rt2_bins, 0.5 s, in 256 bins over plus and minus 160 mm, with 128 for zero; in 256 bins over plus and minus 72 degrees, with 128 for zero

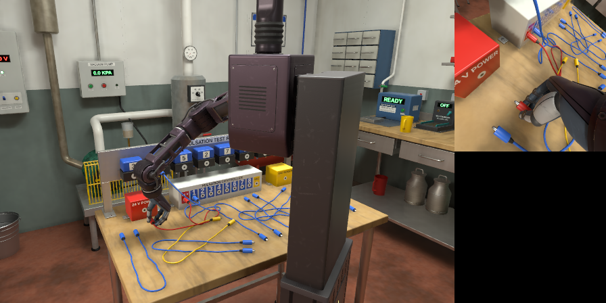R 466 -21 864, 30 26 -92, -43 -82 -37, 8, tips 14 25 105, 19 46 106, 4 46 106, -11 42 102, -23 39 92. Base. Camera -272 727 1414, 49 -82 -28, -86 -51 0

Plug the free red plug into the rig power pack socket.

0 137 123 125 128 128 126 255 128 128 128 128 128 128 128 128 128 128 128 128 128 128 128 128 128 128
